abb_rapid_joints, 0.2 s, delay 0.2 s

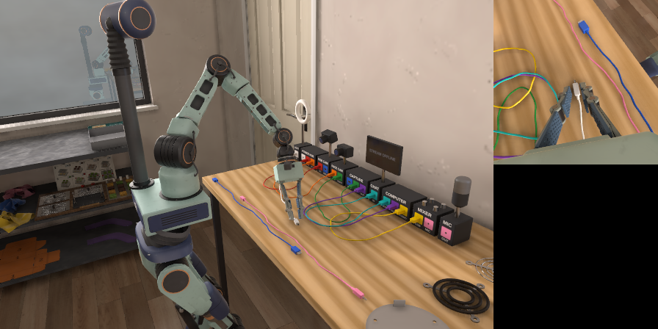R joints -42 49 -53 123 16 30 86, 396 -154 34, -11 -48 -87, -97 23 0, 23. Torso joints 387. Base. Camera -215 -1141 685, 37 85 -36, 90 -42 -6
MoveAbsJ [-41.6,48.5,-53.5,123.1,16.0,30.4,86.4], vmax, fine, tool0;
g_MoveTo 22.9;
Set_torso [386.6];
Set_base [0.0,0.0,0.0];

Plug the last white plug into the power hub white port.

MoveAbsJ [-40.3,50.7,-52.2,121.4,17.6,31.4,88.0], vmax, fine, tool0;
